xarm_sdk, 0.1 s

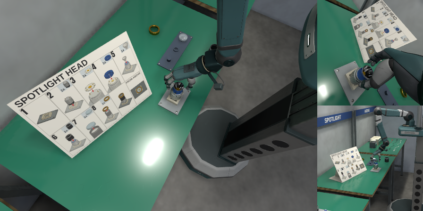R 391 147 114, 2 1 -100, 93 37 2, 63, tips 15 7 124, 24 86 126, 7 86 126. Camera 345 534 757, 11 -39 -92, -89 -45 8
arm.set_servo_cartesian([390.9, 146.8, 113.5, 178.9, 0.0, 111.5])
arm.set_gripper_position(562)
arm.move_thumb(15.0, 7.3, 124.3)
arm.move_index(24.0, 85.9, 126.0)
arm.move_middle(6.7, 85.6, 125.7)

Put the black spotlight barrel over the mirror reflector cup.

arm.set_gripper_position(627)
arm.move_thumb(15.0, 3.5, 124.2)
arm.move_index(23.9, 90.1, 125.7)
arm.move_middle(6.7, 89.7, 125.5)
